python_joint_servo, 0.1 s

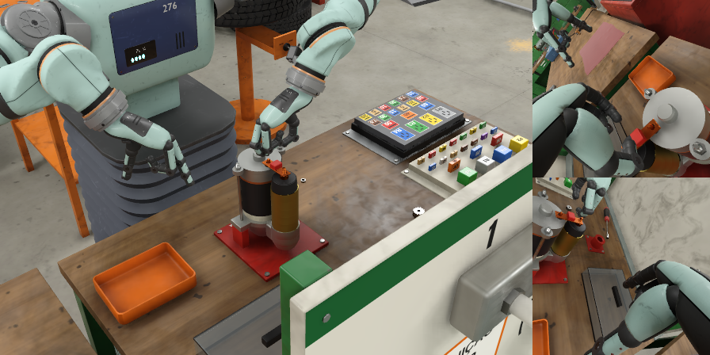R joints 57 74 -29 120 111 -88 42, 455 -214 260, 0 0 -100, 76 65 0, 60, tips 13 -11 103, 13 88 104, 5 37 63. L joints 100 49 -85 96 135 -57 -16, 465 0 214, 0 1 -100, -2 100 1, 15, tips 14 -20 91, 14 -59 92, 6 -37 62. Torso joints 279. Base. Camera 1133 -520 795, -64 48 -60, 62 79 -3
right.servo_j([0.990, 1.295, -0.499, 2.091, 1.944, -1.531, 0.732])
right.gripper.move(0.060)
right.move_thumb(0.013, -0.011, 0.103)
right.move_index(0.013, 0.088, 0.104)
right.move_middle(0.005, 0.037, 0.063)
left.servo_j([1.746, 0.850, -1.484, 1.670, 2.362, -0.990, -0.277])
left.gripper.move(0.015)
left.move_thumb(0.014, -0.020, 0.091)
left.move_index(0.014, -0.059, 0.092)
left.move_middle(0.006, -0.037, 0.062)
torso.move(0.279)
base.move(0.000, 0.000, 0.000)

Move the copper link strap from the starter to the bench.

right.servo_j([0.989, 1.293, -0.499, 2.091, 1.944, -1.530, 0.732])
right.move_thumb(0.013, -0.010, 0.103)
right.move_index(0.013, 0.089, 0.104)
right.move_middle(0.005, 0.037, 0.062)
left.servo_j([1.742, 0.834, -1.479, 1.650, 2.362, -0.994, -0.288])
left.move_thumb(0.014, -0.020, 0.092)
